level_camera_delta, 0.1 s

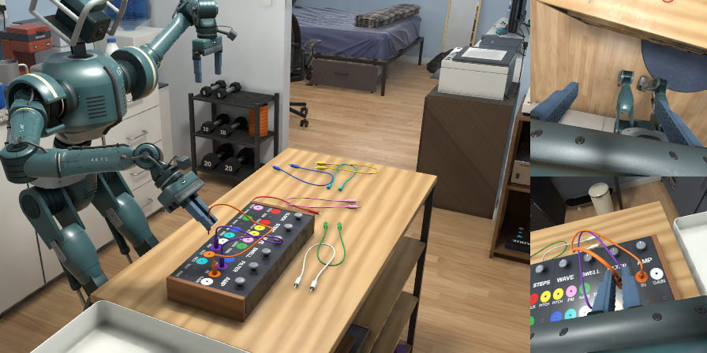R -126 648 1196, 69 65 -32, -43 1 -90, 11. L -182 468 1867, 0 100 0, -45 0 -89, 110. Base. Camera 1621, 0 41 91, 100 -1 0

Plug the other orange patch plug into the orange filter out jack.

R502523514498499496490 L500500500 B500500500
